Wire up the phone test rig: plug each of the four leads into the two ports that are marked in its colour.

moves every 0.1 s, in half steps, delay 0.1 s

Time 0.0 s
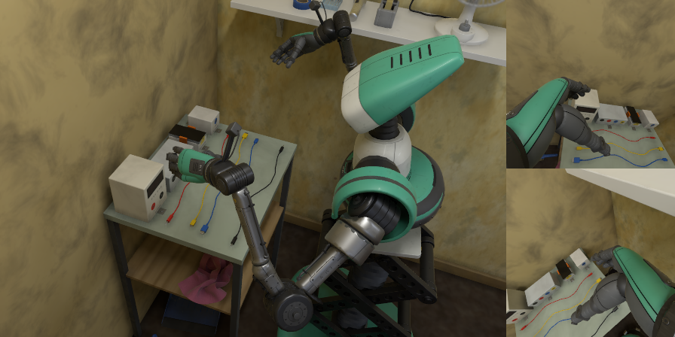C543 R535688583436563455465528589096t515488623i521606624m504606625r487607622l472604602e610725606 L480692466504558582599506491096t515512623i521394624m504394625r487393622l472396602e537737390

hold
R500502497500498500500
R492512488501492496500
R482530472501484490500
R470550452499472486500
R465570429497460482500
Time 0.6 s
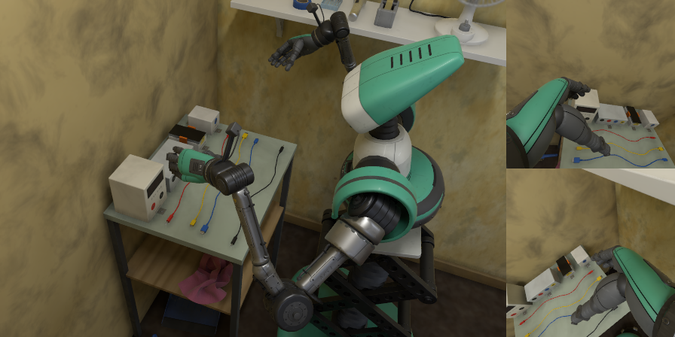C543 R534691580441565452461529588096t515488623i521606624m504606625r487607622l472604602e610725606 L480692466504558582599506491096t515512623i521394624m504394625r487393622l472396602e537737390

R468588411495450478500
R475602393491442474500
R488612378486436473500e491522489
R506616369479434472500e493522489
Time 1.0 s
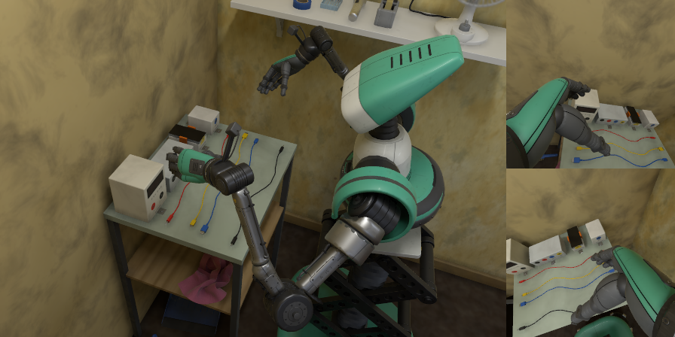C543 R528705566465570438443537573096t515488623i521606624m504606625r487607622l472604602e608727605 L480692466504558582599506491096t515512623i521394624m504394625r487393622l472396602e537737390

R525614364473436473500e496522489
R541608364471440473500e496524489
R553594372467446475500e499522489
R561578384465452476500e502520488
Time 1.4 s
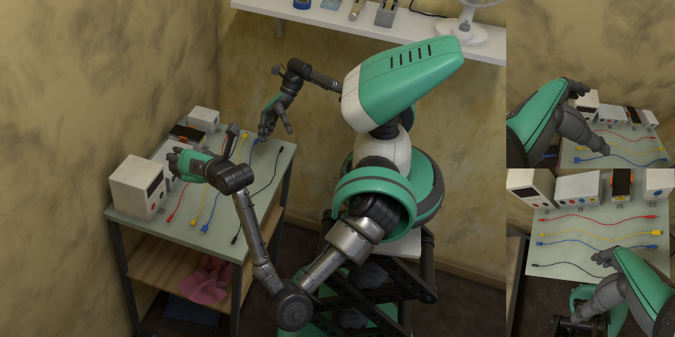C543 R533731535516559421427561531096t515488623i521606624m504606625r487607622l472604602e607732603 L480692466504558582599506491096t515512623i521394624m504394625r487393622l472396602e537737390

R565562401465460479500e503518490
R562546416470468483500e502516491
R552534434476478485500e504514493
R539520454483486489500e502508494
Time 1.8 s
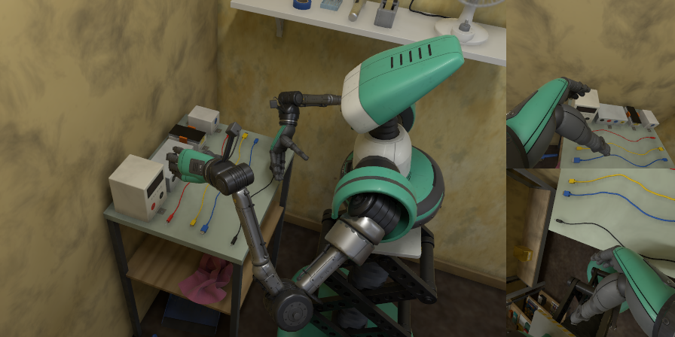C543 R547744514548535419434575494096t515488623i521606624m504606625r487607622l472604602e607736601 L480692466504558582599506491096t515512623i521394624m504394625r487393622l472396602e537737390

R523510475490492494500e501504496
R511504491e501502498
hold
R500498500500500500500
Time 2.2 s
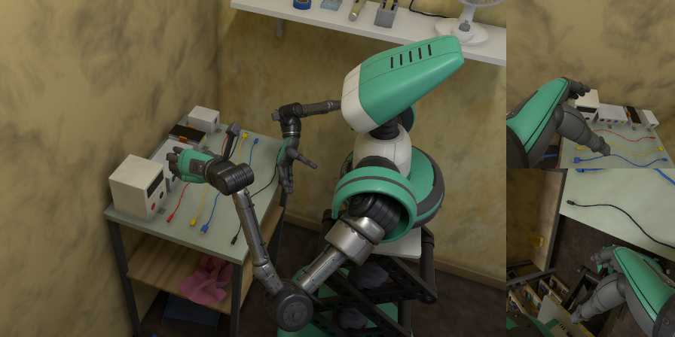C543 R552747507555526421439577482096t515488623i521606624m504606625r487607622l472604602e608737600 L480692466504558582599506491096t515512623i521394624m504394625r487393622l472396602e537737390

hold
hold
Re501526483
Re504552461
Re505568447
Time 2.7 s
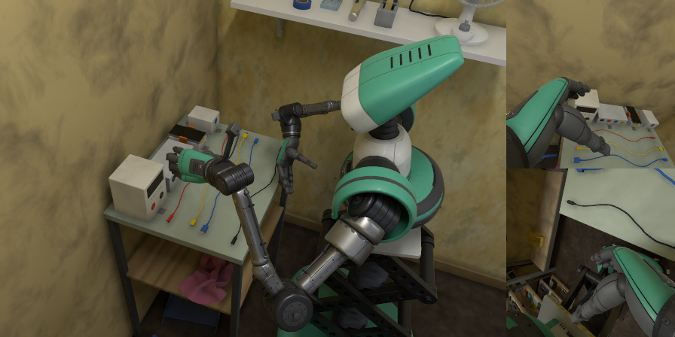C543 R552746507555526421439577482096t515488623i521606624m504606625r487607622l472604602e608739599 L480692466504558582599506491096t515512623i521394624m504394625r487393622l472396602e537737390

Re503568440
R500500497e501568433
R498498499e499564426
Re496558421
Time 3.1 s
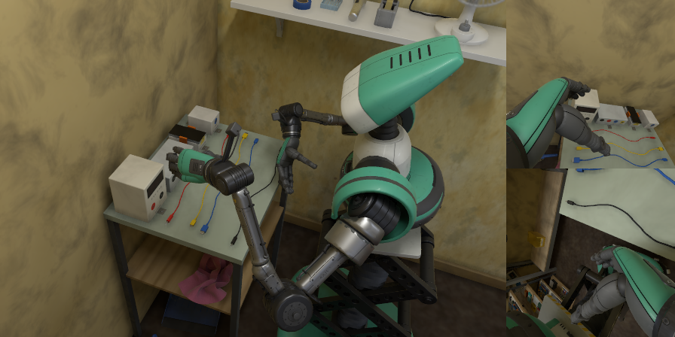C543 R552747507555525420439577483096t515488623i521606624m504606625r487607622l472604602e609753587 L480692466504558582599506491096t515512623i521394624m504394625r487393622l472396602e536737390

Re494554417
Re492548413
Re490540416
Re491524443
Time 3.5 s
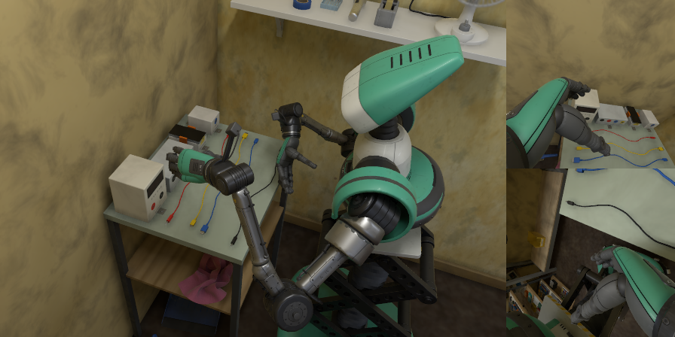C543 R552747507555525420439577483096t515488623i521606624m504606625r487607622l472604602e608764570 L480692466504558582599506491096t515512623i521394624m504394625r487393622l472396602e537737390

hold
R500498500
hold
hold
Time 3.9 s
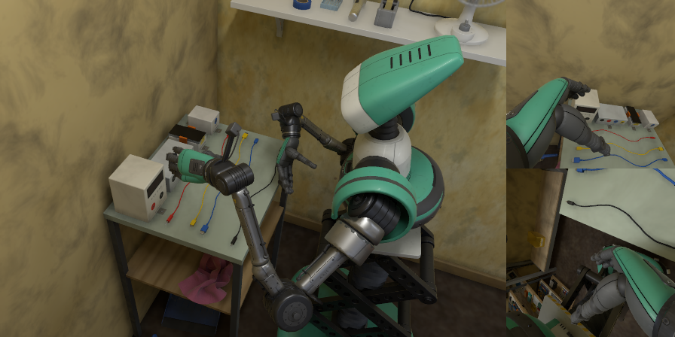C543 R552747507555525420439577483096t515488623i521606624m504606625r487607622l472604602e607767563 L480692466504558582599506491096t515512623i521394624m504394625r487393622l472396602e536737390

hold
L497498500499500504500
L491494505497500510500
L481488510492500522500
R500500500 L470482517487498534500e491484498
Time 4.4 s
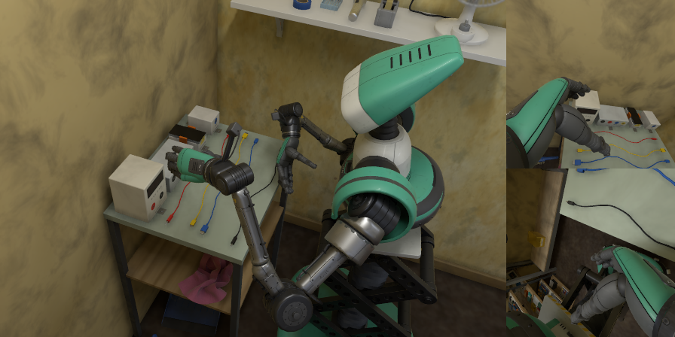C543 R552746507555525420439577482096t515488623i521606624m504606625r487607622l472604602e607767563 L479692466502558581599509491096t515512623i521394624m504394625r487393622l472396602e536737390

L462476520483498546500e488478495
L455468522475498558500e485474496
L450462526469496568500e483472499
L447452529462496580500e483468499
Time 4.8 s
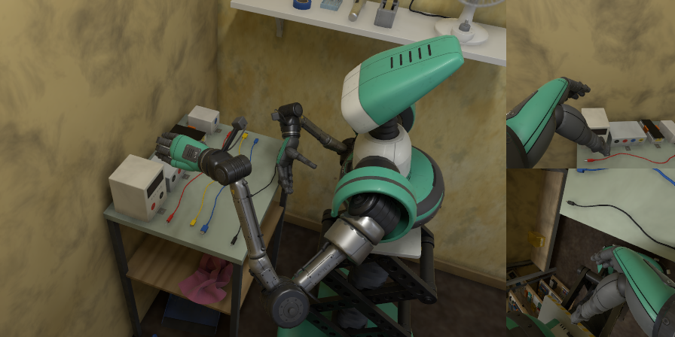C543 R552747507555525420439577482096t515488623i521606624m504606625r487607622l472604602e607767563 L471687470483566573592537489096t515512623i521394624m504394625r487393622l472396602e534732390

L450444531451496592500e483464496
L456438534442494603500e484460494
L465432539435494612500e485458493
L478428544427494621500e488456493
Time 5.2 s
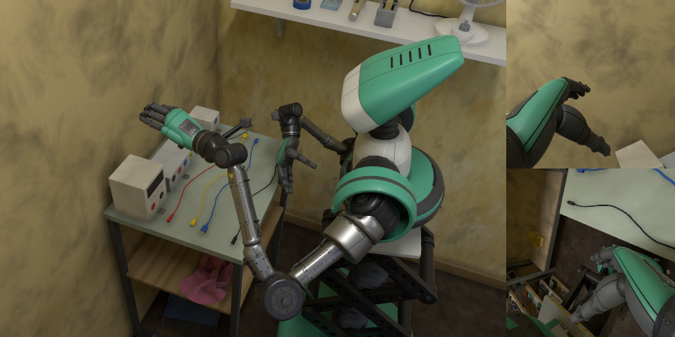C543 R552747507555525420439577482096t515488623i521606624m504606625r487607622l472604602e607767563 L458676475440562551555578471096t515512623i521394624m504394625r487393622l472396602e530725389

L496432551418492629500e489454491
L515442560410492636500e493452489
L534460568403492641500e496452486
L552480572402496645500
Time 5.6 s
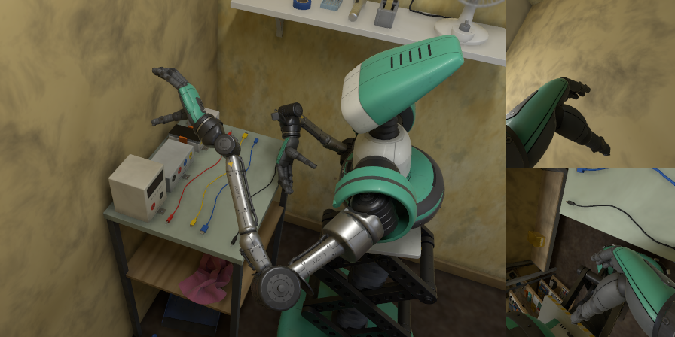C543 R552747507555525420439577482096t515488623i521606624m504606625r487607622l472604602e607767563 L455661484404508525487567427096t515512623i521394624m504394625r487393622l472396602e527715387

L566506574401500646500
L574526567402504645500
L576548556406510640500
L567570538409516633500
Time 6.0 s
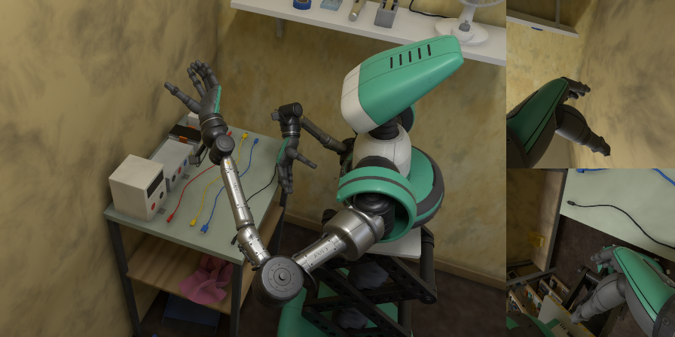C543 R552747507555525420439577482096t515488623i521606624m504606625r487607622l472604602e607767563 L469658500434439544464474410096t515512623i521394624m504394625r487393622l472396602e528705384

L554592519410520623500
L534610497409520612500
L512620473408520600500e513460487
L493624450408522588500e514464486
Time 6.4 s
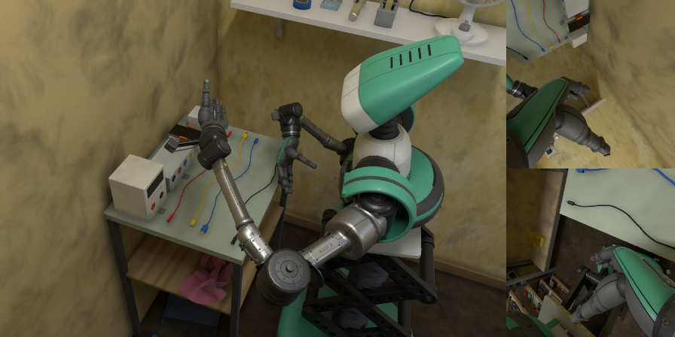C543 R552747507555525420439577482096t515488623i521606624m504606625r487607622l472604602e607767563 L483676506499451587510413451096t515512623i521394624m504394625r487393622l472396602e530698381

L477618428411520574500e515466489
L467610412416518563500e512472492
L460590401419516552500e513474490
L461576397424514541500e509484492
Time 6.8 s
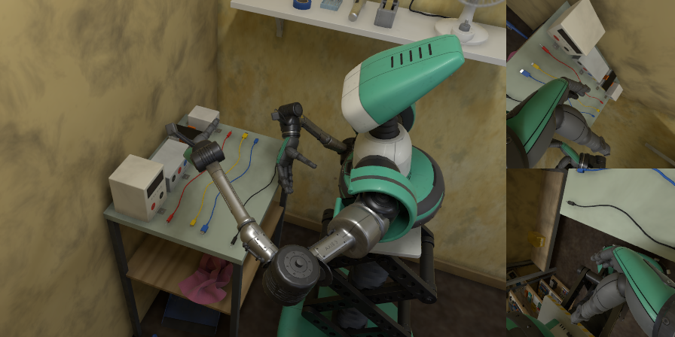C543 R552746507555525420439577482096t515488623i521606624m504606625r487607622l472604602e608767563 L480703493523517596557418500096t515512623i521394624m504394625r487393622l472396602e533691379

L464556400433510533500e511484493
L469542409444508523500e508486494
L475526421455506517500e508486494
L483520436464504512500
